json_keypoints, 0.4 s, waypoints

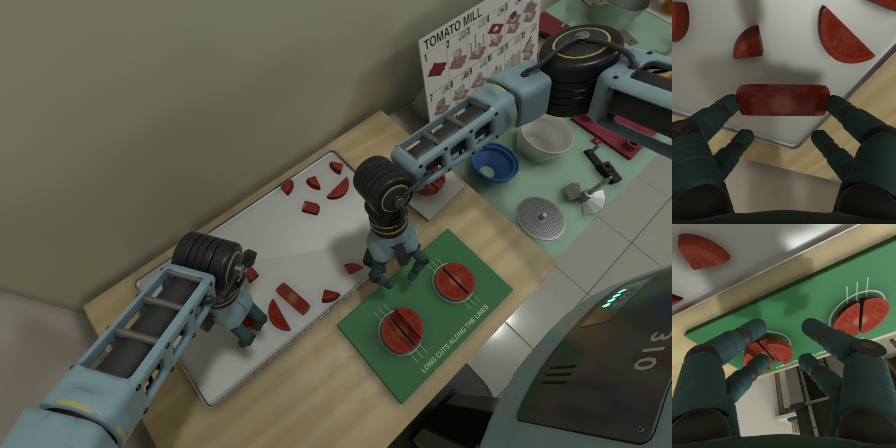R 311 -14 938, -37 0 -93, -36 -92 14, 30, tips 19 -23 131, 19 23 132, -19 22 131, -19 -22 131. L 433 280 927, -9 20 -97, -90 -44 -1, 71, tips 18 43 131, 19 -45 131, -19 -38 131, -19 35 131. Base. Camera 247 207 1554, 31 -29 -90, -64 -76 2
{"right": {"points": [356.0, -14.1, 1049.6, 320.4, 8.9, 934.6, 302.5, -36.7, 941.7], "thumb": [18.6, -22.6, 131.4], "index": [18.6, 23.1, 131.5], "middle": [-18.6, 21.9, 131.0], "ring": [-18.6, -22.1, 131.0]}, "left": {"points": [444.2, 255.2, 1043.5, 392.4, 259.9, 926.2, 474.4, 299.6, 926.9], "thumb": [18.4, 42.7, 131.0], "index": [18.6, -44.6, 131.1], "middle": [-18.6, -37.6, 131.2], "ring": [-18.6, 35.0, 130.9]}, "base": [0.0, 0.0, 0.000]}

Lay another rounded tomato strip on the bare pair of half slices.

{"right": {"points": [447.1, -44.7, 1044.3, 442.0, -29.3, 922.9, 405.1, -60.7, 930.3], "thumb": [18.6, -22.4, 131.3], "index": [18.6, 22.8, 131.5], "middle": [-18.6, 22.3, 131.1], "ring": [-18.6, -22.5, 131.1]}, "left": {"points": [342.4, 150.5, 1045.2, 298.9, 166.6, 928.1, 373.4, 185.0, 928.0], "thumb": [18.4, 39.0, 131.1], "index": [18.6, -38.8, 131.1], "ring": [-18.6, 34.6, 130.9]}}
